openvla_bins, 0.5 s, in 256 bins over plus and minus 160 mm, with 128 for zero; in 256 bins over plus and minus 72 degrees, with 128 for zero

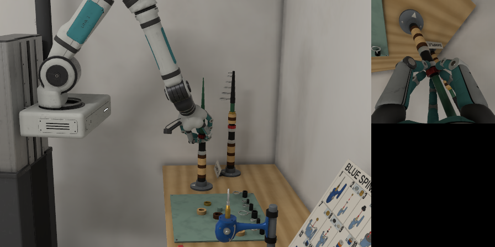R 56 41 1795, 32 59 74, 38 -80 47, 31, tips 0 -23 146, 21 -6 145, 16 16 145, -15 20 147, -23 -8 147. Camera 681, 1 -97 -25

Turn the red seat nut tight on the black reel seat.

132 129 127 128 61 111 73 128 123 130 133 126 130 129 133 130 127 129 128 125 128 128
